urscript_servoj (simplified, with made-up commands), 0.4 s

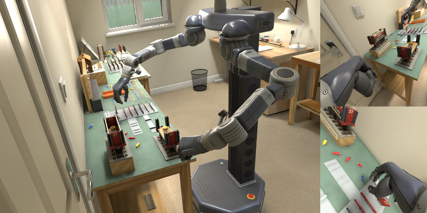R joints 51 74 -93 88 63 -52 21, 573 -191 138, -1 1 -100, 93 37 0, 17, tips 15 31 124, 24 62 125, 7 63 125, -10 41 66, -22 39 60. L joints 89 76 -96 60 135 -72 -68, 432 469 146, 2 -39 -92, -84 49 -23, 0, tips 21 -44 81, 17 -48 125, 6 -44 74, -10 -40 66, -22 -39 60. Torso joints 616. Base. Camera 692 1175 719, -22 -87 -43, -95 29 -11
right: servoj([0.8898, 1.3002, -1.6169, 1.5353, 1.0942, -0.9015, 0.3615])
right: rq_move(210)
right: set_thumb([0.015, 0.031, 0.124])
right: set_index([0.024, 0.062, 0.125])
right: set_middle([0.007, 0.063, 0.125])
right: set_ring([-0.010, 0.041, 0.066])
right: set_little([-0.022, 0.039, 0.060])
left: servoj([1.5468, 1.3258, -1.6718, 1.0518, 2.3627, -1.2547, -1.1895])
left: rq_move(255)
left: set_thumb([0.021, -0.044, 0.081])
left: set_index([0.017, -0.048, 0.125])
left: set_middle([0.006, -0.044, 0.074])
left: set_ring([-0.010, -0.040, 0.066])
left: set_little([-0.022, -0.039, 0.060])
set_torso([0.616])
set_base([0.000, 0.000, 0.0000])

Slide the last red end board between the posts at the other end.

right: servoj([0.9602, 1.2997, -1.6014, 1.3885, 1.0645, -0.8894, 0.4155])
right: set_little([-0.021, 0.039, 0.060])
set_base([0.000, 0.000, 0.0001])
